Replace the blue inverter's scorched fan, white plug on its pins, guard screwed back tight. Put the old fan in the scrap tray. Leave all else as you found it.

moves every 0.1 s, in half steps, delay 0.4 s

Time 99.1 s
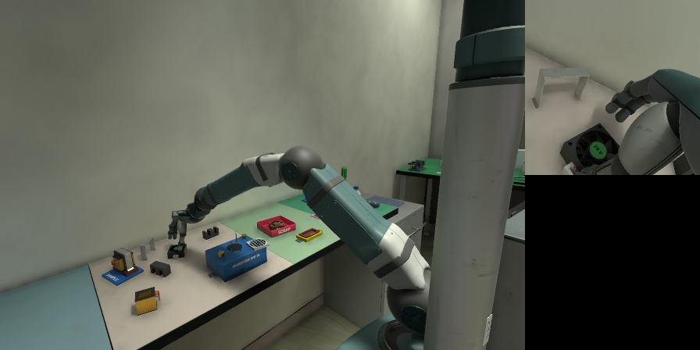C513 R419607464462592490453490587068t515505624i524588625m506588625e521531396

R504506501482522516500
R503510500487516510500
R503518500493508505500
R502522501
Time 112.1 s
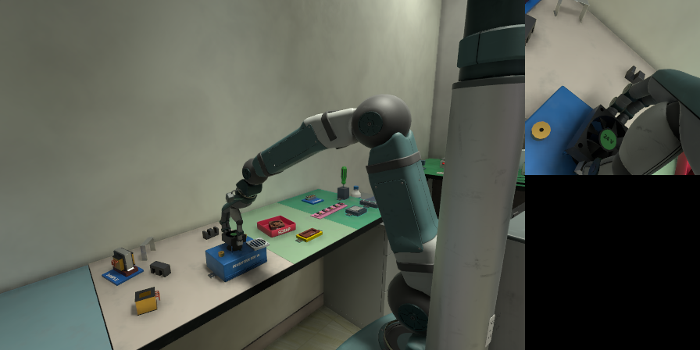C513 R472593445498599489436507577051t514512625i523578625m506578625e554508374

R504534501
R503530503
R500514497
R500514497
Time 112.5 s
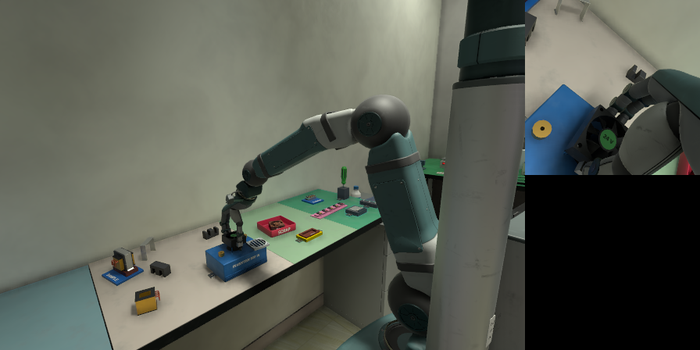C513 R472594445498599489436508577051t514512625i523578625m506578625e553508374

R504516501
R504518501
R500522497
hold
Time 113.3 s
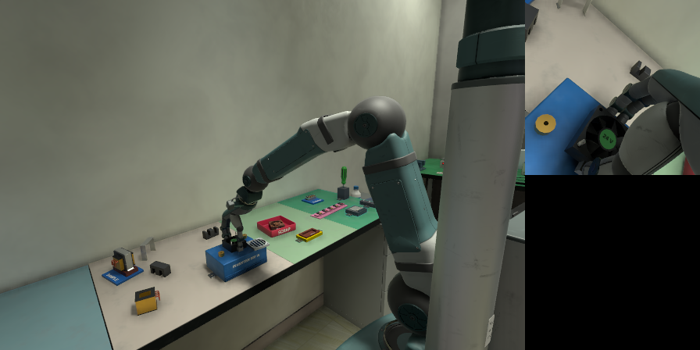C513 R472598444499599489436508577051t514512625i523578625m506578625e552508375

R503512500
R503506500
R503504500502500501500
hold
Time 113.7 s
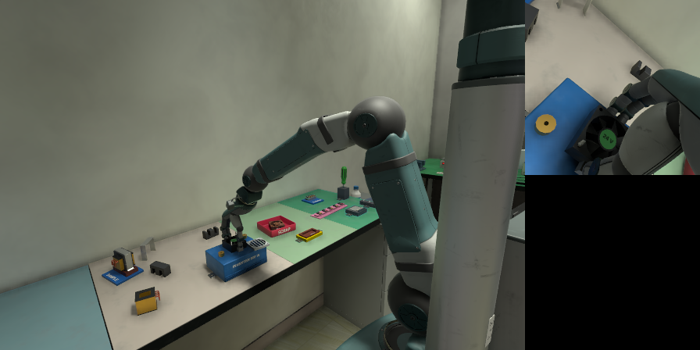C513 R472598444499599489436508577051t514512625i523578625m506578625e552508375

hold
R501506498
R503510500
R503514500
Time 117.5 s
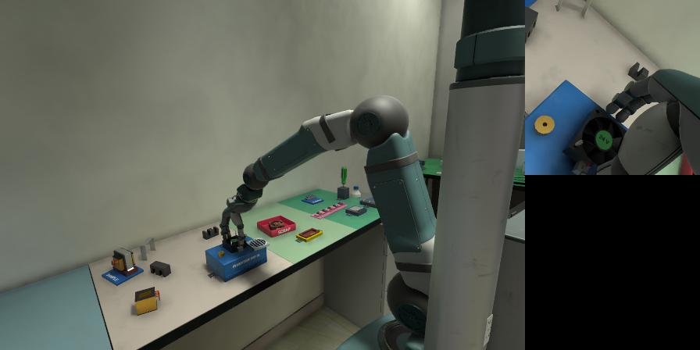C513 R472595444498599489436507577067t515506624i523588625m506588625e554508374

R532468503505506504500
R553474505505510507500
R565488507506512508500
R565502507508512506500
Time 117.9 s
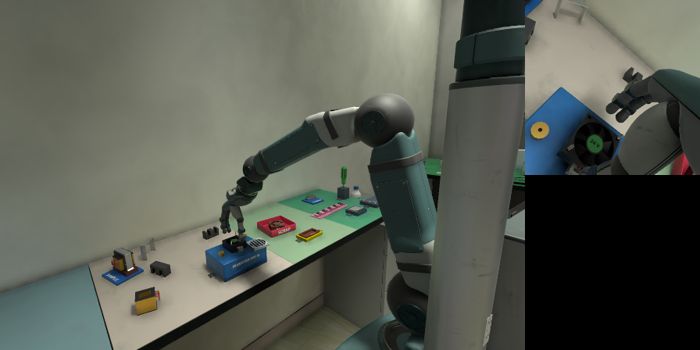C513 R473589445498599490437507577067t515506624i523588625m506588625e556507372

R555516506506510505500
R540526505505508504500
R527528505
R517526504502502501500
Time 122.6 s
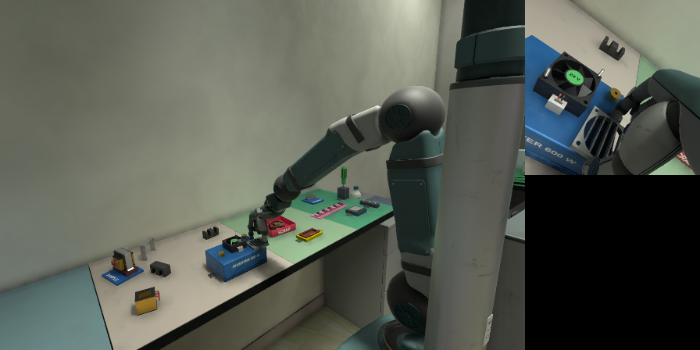C513 R491601446489599498447496585034t515514625i515583625m506543574e563505366

Rm500500497
R500502500t500507499m500500497
R500500500
R500496500m500500497
R500490500
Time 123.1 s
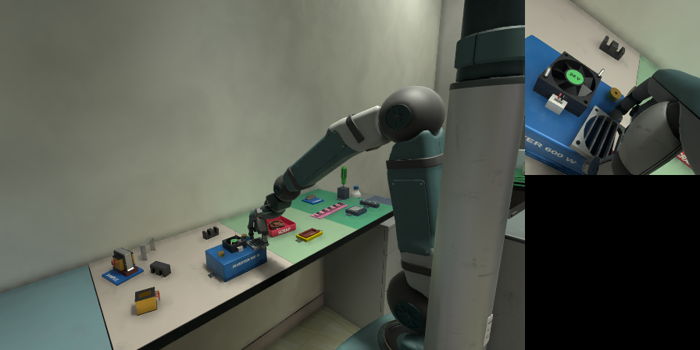C513 R491601446489599498447496585033t515515625i515582625m506544570e563505366

R500482500m500500497
R500478500
R500474500
R500472500m500501499
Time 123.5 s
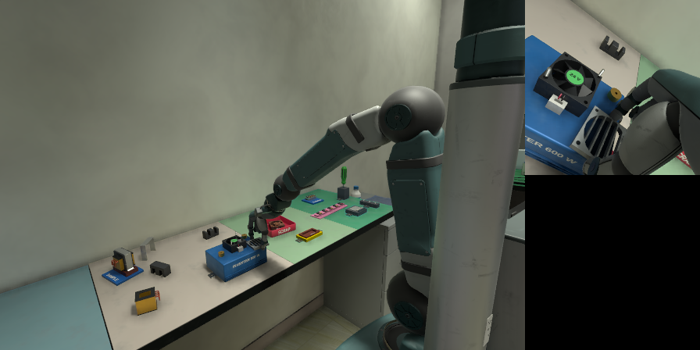C513 R491600446489599498447496585033t515514624i515581625m506544567e564505366

R496468499500498500500
R481466497500496500500
R463468498500492500500
R444480495500490500500
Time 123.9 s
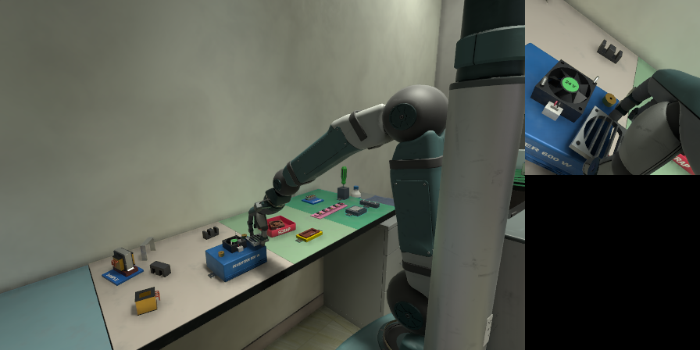C513 R491596446489599497447496585033t515514624i515581625m506544564e565505364

R435492493500488500500
R438500493502490501500
R451504493500492503500
R464506493500494503500
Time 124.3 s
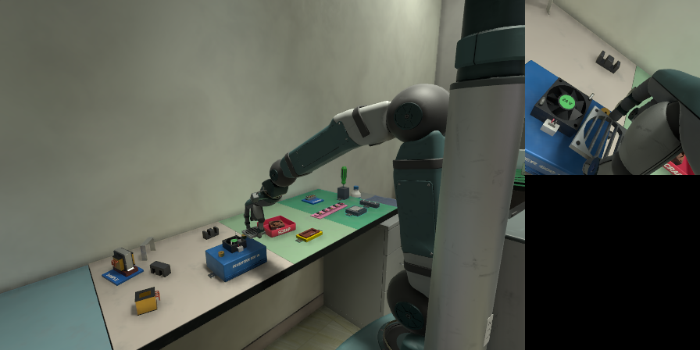C513 R486589446490599497444497583034t515514624i515581625m506545564e564505365

R475506495
R487504497500498500500
R496502499
hold
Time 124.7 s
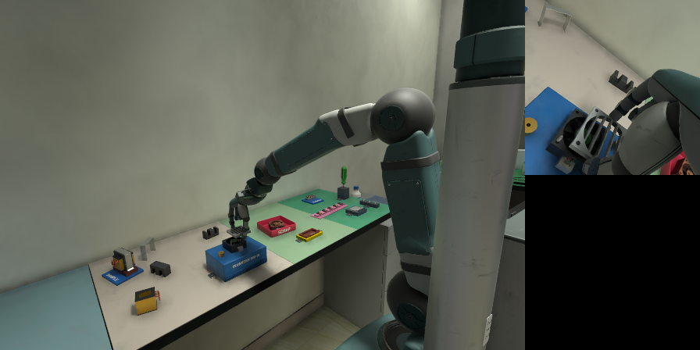C513 R475589445489599497439496579034t515514624i515581625m506545564e559506369

hold
R501502498
R503504497
R503506497498500499500
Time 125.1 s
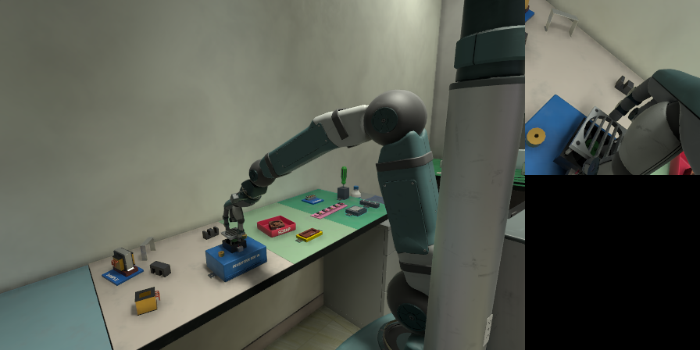C513 R472590445489599496438496578034t515514624i515581625m506545564e558506370

R501506498
R497504500
R497504500
R498502499
R503502497
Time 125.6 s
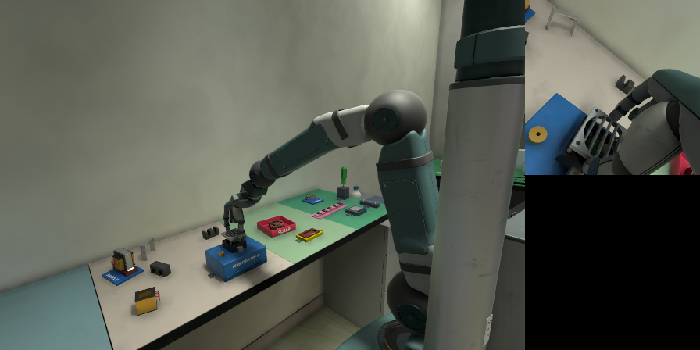C513 R473591444490599496438497578034t515514624i515581625m506545564e558506370

R504502498
R504502501
R502502504
hold
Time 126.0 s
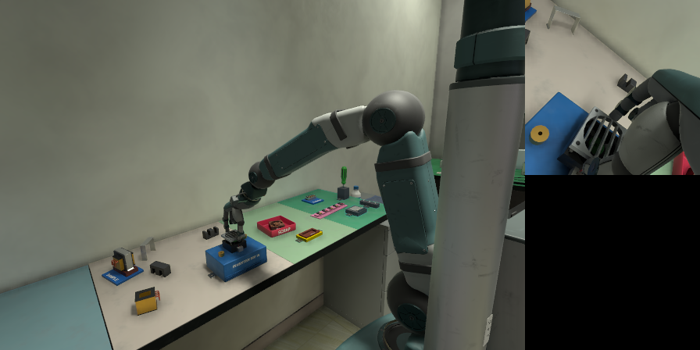C513 R472592444490599496437497578033t515514624i515581625m506545564e558506370

R497500503
R496500499
R498502499
R501502498
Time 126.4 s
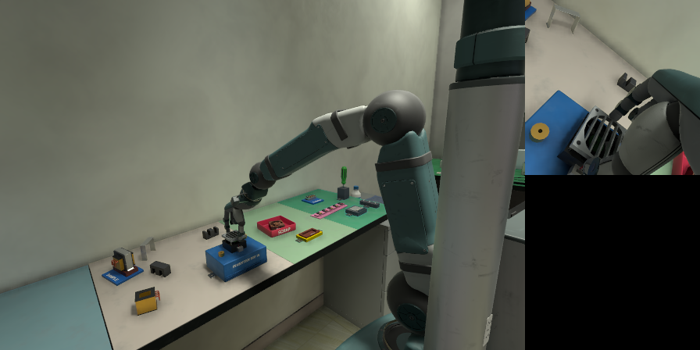C513 R473592444490599496438497578033t515514624i515582625m506545564e558507370

hold
hold
hold
R500504500
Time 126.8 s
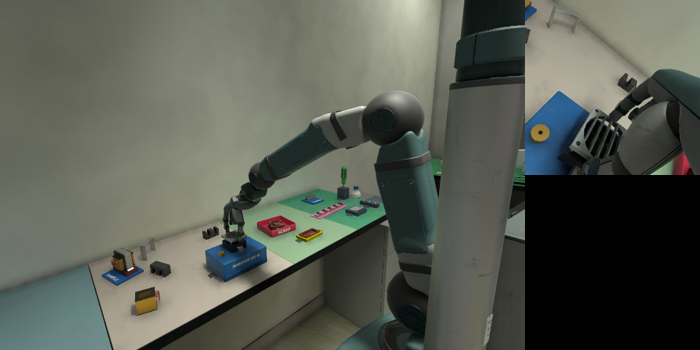C513 R472592444490599496437497578034t515514624i515581625m506545564e558507370

R500508500
R500510500
R500508500
R500508500
R500506500
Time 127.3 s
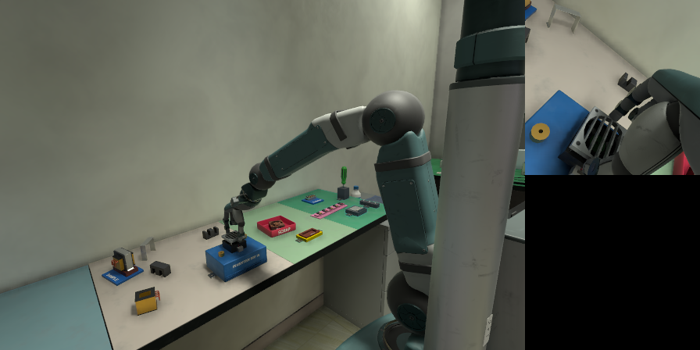C513 R473593444490599496437497578034t515514624i515581625m506545564e557507370

hold
hold
hold
Rt500504500i501496500
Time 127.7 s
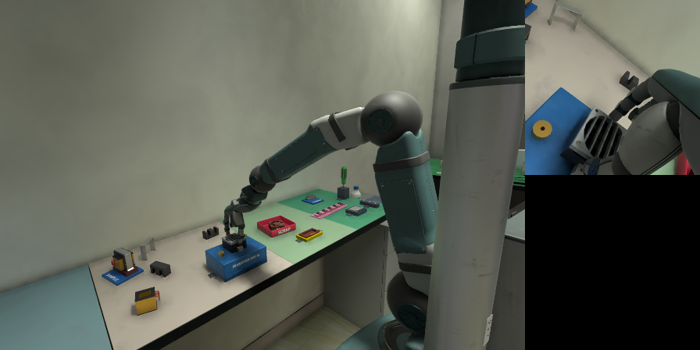C513 R472595444490599496437497578034t515514624i515581625m506545564e557507371

Rt500501500i500499500
Rt500498500i500502500
Rt500496500i500504500
Rt500492500i500507500m500499503
Ri500505500m500499506
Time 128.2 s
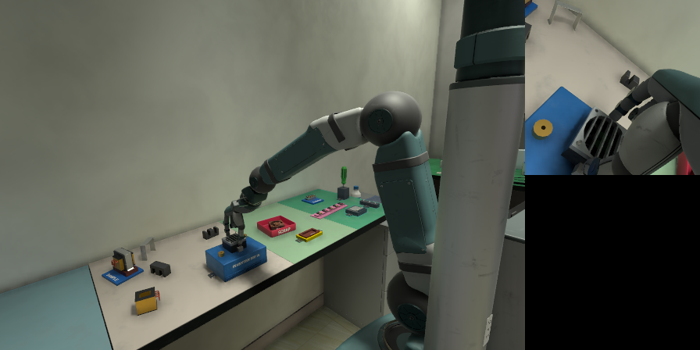C513 R472595444490599496437497578035t515513624i515582625m506545564e557507371

Rt500496500i500502500m500500506
Rm500500506
Rm500500505
R502496501
R502492501
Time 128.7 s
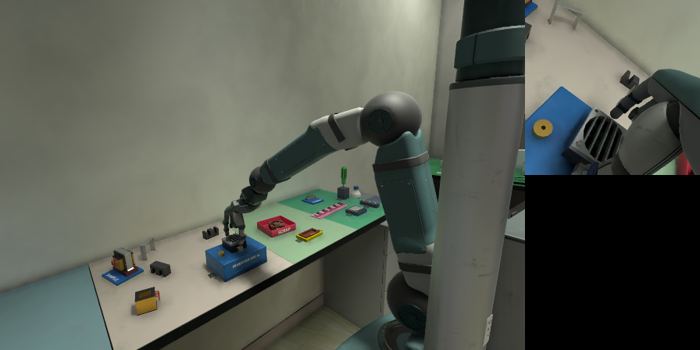C513 R472595444490599496437497578044t515506624i515588625m506543568e557507371

R500488500m500500501
R500486500m500500501
R500484500
R500484500
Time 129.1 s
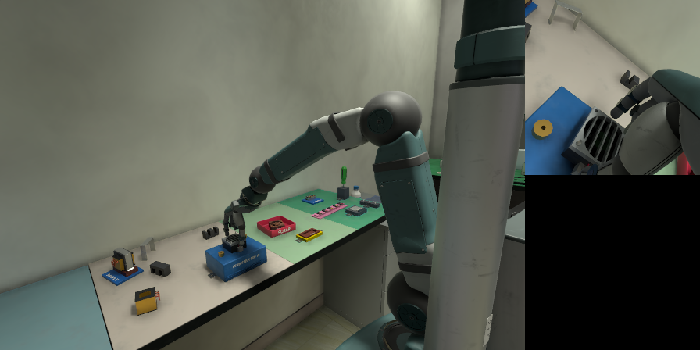C513 R473594444490599496438497578044t515506624i515588625m506543573e557507371

hold
hold
hold
R497488495501496498500t500511500i500489500
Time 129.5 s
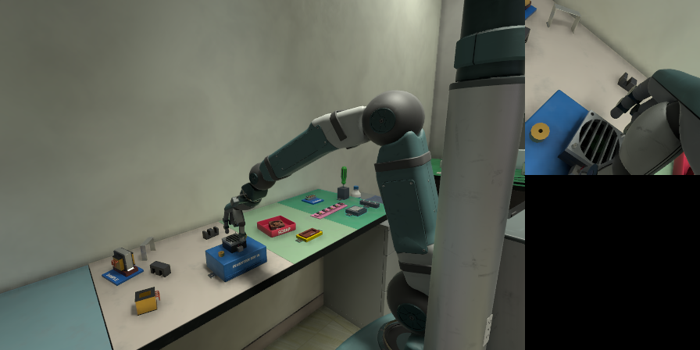C513 R473592444490599496438497578044t515506624i515588625m506543574e558506370

R492476485503492497500
R480472471504484493500t500511500i500489500
R472478459505476491500t500509500i500488500
R467492455505474491500t500509500i500495500
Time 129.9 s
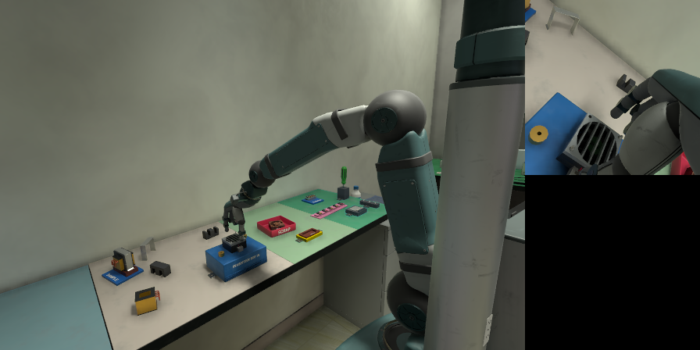C513 R472590444490599496437497577042t515507624i515586626m506543574e558506370

R470508457505476491500t500508500i500494500
R477522465502482494500t500500499i500496499
R484530476503488497500t501503499i501490498m500500498
R490528484501494498500t501500500i500498500m500501500
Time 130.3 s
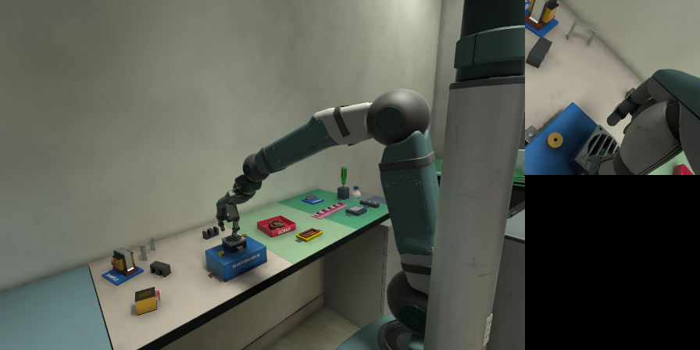C513 R468586437496600498426498567022t515521625i515571626m506543574e559506368

R493522489501496498500t501505500i501497500m500500499
R497512495t500506499i500497499m500500497
Rt499500500i499500500m500500501
R500500500500500500500t499499501i499503501
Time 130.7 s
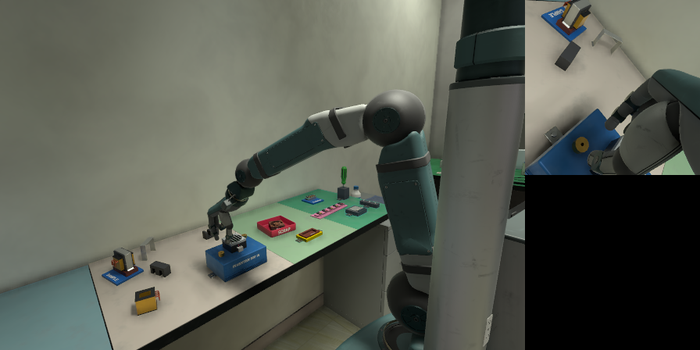C513 R464591432499600500420499560015t515524624i516565624m506544573e556507369

Rt500498501m500500502
Rm500500501
R498510499
R498522499
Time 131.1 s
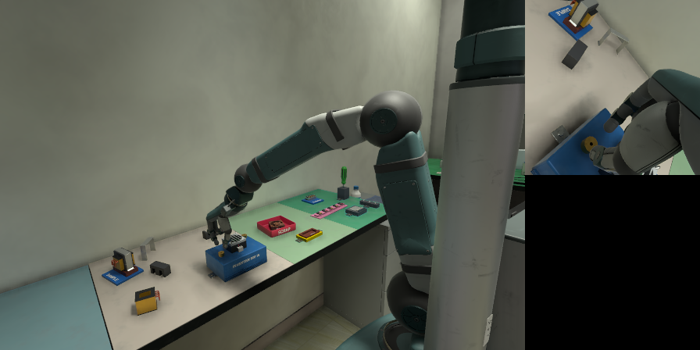C513 R464593431500600500419500559013t515527624i515565625m506544573e556507369

R498528499
R500528500
R500522500
R500518500
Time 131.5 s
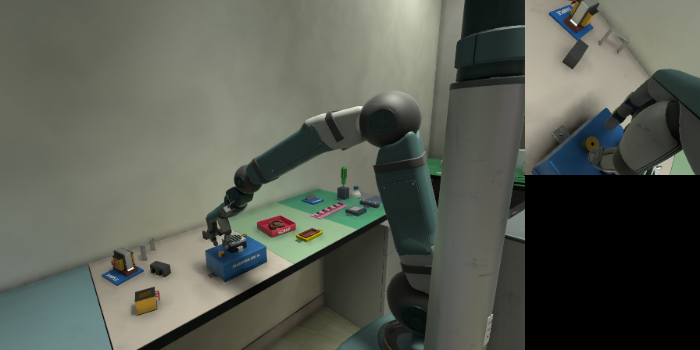C513 R464595431500600500419500559014t515526624i515568626m506543574e555507369

hold
hold
hold
Rt500506500i500493500
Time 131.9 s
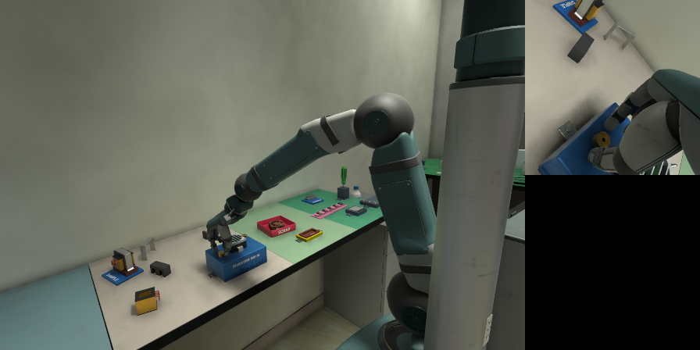C513 R464599431500600500419500559014t515526624i515568626m506543574e553507371

hold
Ri500493500
Rt500505500i501493500
Rt500502499i501496499
Rt500506498i501493497m500500499
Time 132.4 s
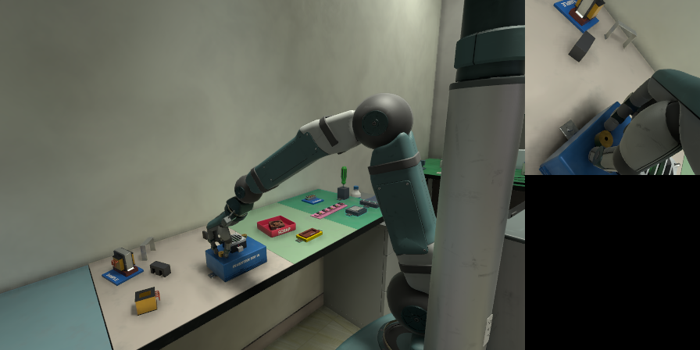C513 R464600431500600500419500559008t515530625i515563626m506543574e553507371

Rt501510497i502490496m500500497
Rt501511497i501490497
Rt501511497m500500497
Ri501490497m500500497
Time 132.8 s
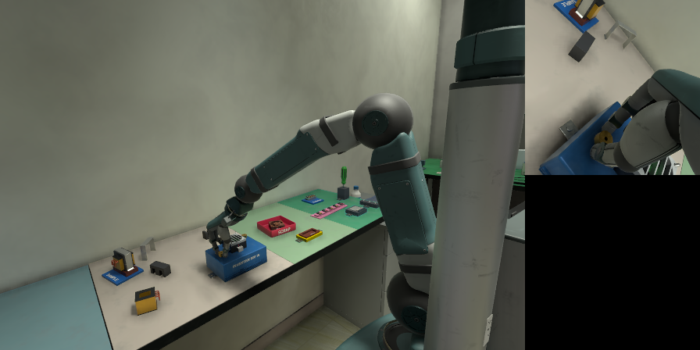C513 R464600431500600500419500559006t515531625i516560626m506544574e553507371

Rm500500497
Rm500500497
hold
Rm500500497
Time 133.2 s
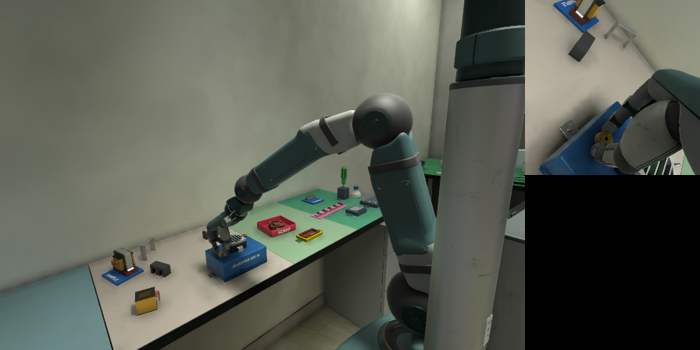C513 R464600431500600500419500559005t515532624i515560626m506544570e553507371

R500494500
R500486500
R500476500m500500497
R500470500
R500460500
R502456501m500501498
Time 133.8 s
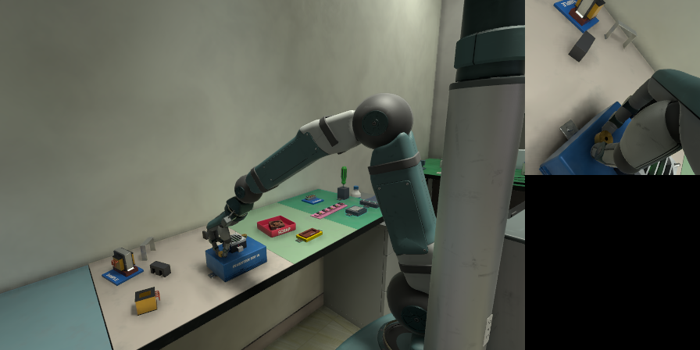C513 R464599431500600500419500559005t515532624i516560626m507544566e554507370

R514460509500502500500
R523470516500506500500
R527484520500508500500
R527498520500508500500
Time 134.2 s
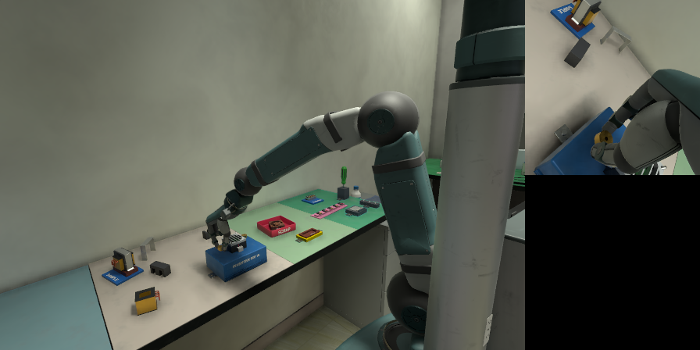C513 R464592431500600500419500559005t515532624i516560626m507544564e556507369

R523508516500506500500
R518508513500504500500
R509506508
hold
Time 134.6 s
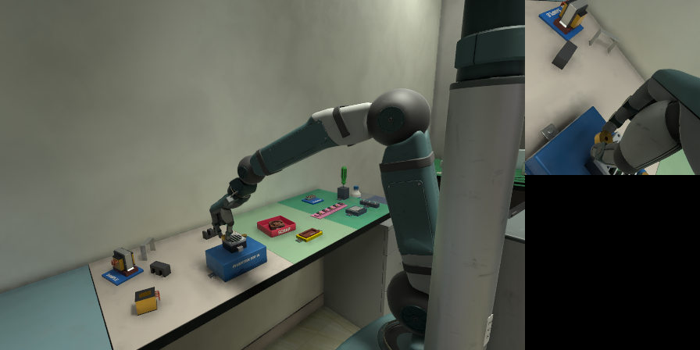C513 R468587434499600500422500562006t515532624i516560626m507545562e559506367

hold
hold
R502502501500502500500
R502506501
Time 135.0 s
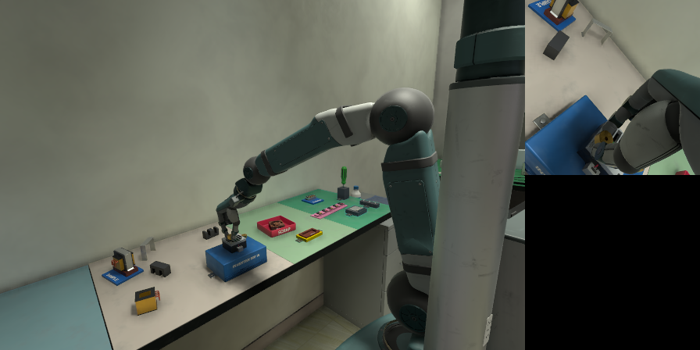C513 R471589436499600500423499564006t515532624i516560626m507545562e560506367

R502508501
R500508500
R500506500
R501506498
R501506498
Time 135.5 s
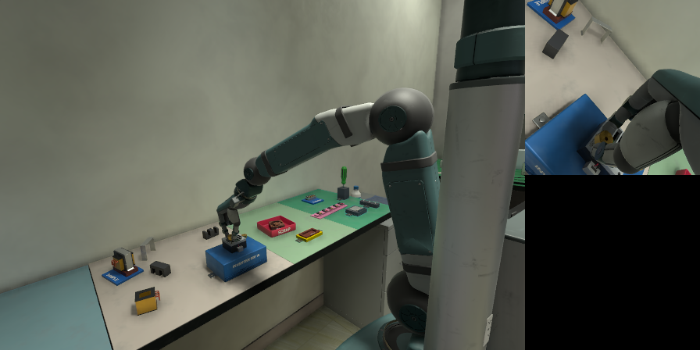C513 R471590436499600500424500565006t515532624i516560626m507545562e559506367

R500504500
hold
hold
Rt501508498i501492498
